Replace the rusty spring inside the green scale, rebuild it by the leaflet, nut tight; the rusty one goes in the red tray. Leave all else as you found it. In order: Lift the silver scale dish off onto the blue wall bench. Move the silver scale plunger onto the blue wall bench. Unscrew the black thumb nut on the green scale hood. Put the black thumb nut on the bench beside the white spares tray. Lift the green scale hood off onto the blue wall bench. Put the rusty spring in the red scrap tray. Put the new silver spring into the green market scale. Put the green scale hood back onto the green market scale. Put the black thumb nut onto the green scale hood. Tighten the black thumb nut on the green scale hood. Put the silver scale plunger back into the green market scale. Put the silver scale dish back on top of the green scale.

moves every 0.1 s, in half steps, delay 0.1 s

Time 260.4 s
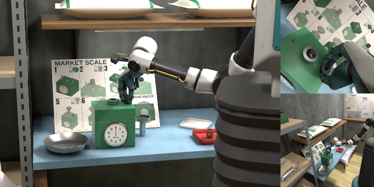C515 R491615658500600498476502597019t514530624i524564625m506563624r491540559l479539554e570585601

R504502502502620499500r499501497l500501498
R506502500503616497500
R504500499502602496500
R506500500500584497500
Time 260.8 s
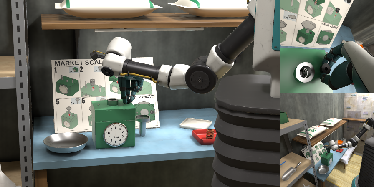C515 R491615658500600499554501584018t515530623i523564625m506563624r490541557l479540552e549574597

R506502500500568500500i498489496r500501499l500501499
R507502499500562500500
R507500499500544500500
R507500499499520498500
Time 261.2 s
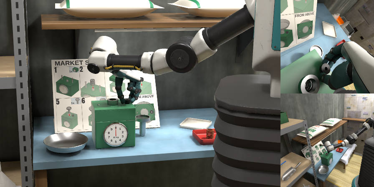C515 R491615658500600500584500554018t515530624i523564625m506563624r490542556l478541551e538560600

hold
hold
R507500499500496500500t502519494i499490497m500492497r500501500
R507502499500494500500t501509498i499495499m500496499
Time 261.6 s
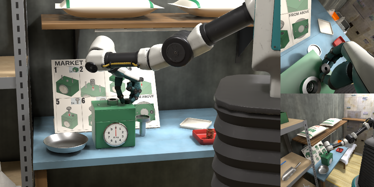C515 R491615658501600499585500552019t516530624i523564625m506563624r490542556l478541551e537559600

R507502499498484501500t500499500i500501500m500501500r500499500
R507502499498472501500t500498500i500503500m500503500r500499500
R506502500501452502500t499496500i500504500m500505500
R504502502501432502500
